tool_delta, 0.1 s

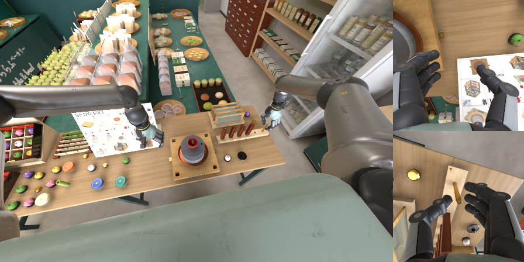R 463 698 507, 7 99 -11, 51 -13 -85, 22, tips 0 -21 145, 23 19 146, 0 18 146, -23 19 146. L -234 615 334, 0 100 -1, -100 0 -1, 67, tips 0 43 145, 23 -41 146, 0 -42 147, -23 -41 146. Base. Camera 803, 0 84 55, 100 0 0

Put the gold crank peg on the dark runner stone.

R501500504500500500493t500504500i500496500m500495500r500496500 L500500500500500500501t500500500i500500500m500500500r500500500 B500500500
